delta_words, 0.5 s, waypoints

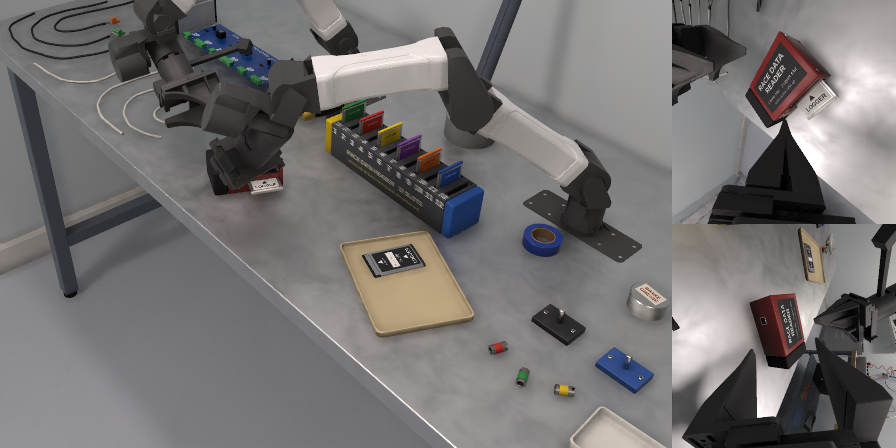R -159 760 1217, 48 49 -72, 12 -86 -50, 75. L -109 759 1091, -41 79 47, 57 62 -54, 0. Camera 839, 2 63 78, 100 -4 0

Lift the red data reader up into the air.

R right 15 down 13 near 12 tipnear 1 ccw 1 L left 2 down 19 away 25 tipaway 2 cw 3 tipleft 4
